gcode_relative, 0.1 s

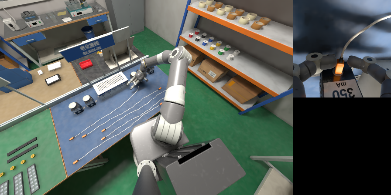R 686 -53 827, 11 31 -95, -35 90 25, 18, tips 0 -21 158, 30 122 159, 0 19 160, -30 123 158. Base. Camera 2 130 1698, 46 -20 -86, -39 -92 0

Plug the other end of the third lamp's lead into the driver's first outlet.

G91 G1 X0.0 Y0.0 Z0.0 A0.0 B0.0 C0.0 S17.6
M100 (index) 0.0 0.3 -0.9
M100 (ring) 0.0 1.4 -1.7
